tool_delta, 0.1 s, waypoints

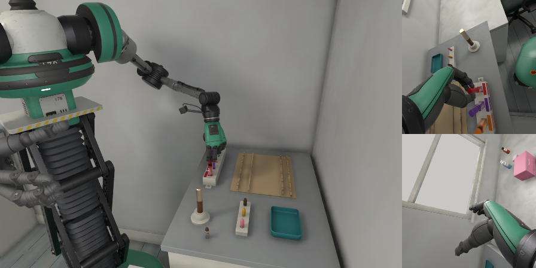R -225 175 336, 97 -17 15, 20 31 -93, 96, tips 15 -12 123, 21 106 124, 4 106 125, -13 107 122, -28 104 102. L 16 494 870, -4 96 28, -17 -29 94, 10, tips 16 -35 124, 24 -59 125, 6 -60 125, -9 -41 58, -21 -40 52. Base. Camera 610, -2 42 91, 100 4 0

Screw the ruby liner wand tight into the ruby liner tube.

R500500499 L500499500501501497498t500500500i499500500m500500500r500501501l500500500 B500500500
